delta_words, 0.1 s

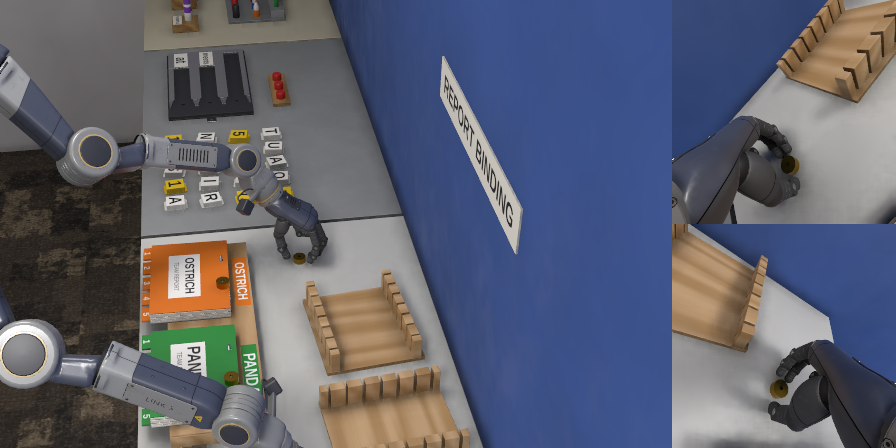R -26 1259 1015, 0 100 0, 99 0 -12, 34, tips 15 22 124, 24 72 125, 6 71 126, -10 41 66, -21 39 59. L -81 1258 1659, 0 100 0, -99 0 11, 34, tips 15 -23 124, 23 -71 125, 6 -71 125, -10 -40 66, -21 -39 60. Base. Camera 2135, 0 58 81, 100 0 0

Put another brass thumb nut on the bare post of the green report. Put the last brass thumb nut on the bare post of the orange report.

R down 1 tipaway 0 open 1t500500500i500500500m500500500r500500500l499500499 L down 2 open 1t500500500m500500500r500500499l500500499 B500500500
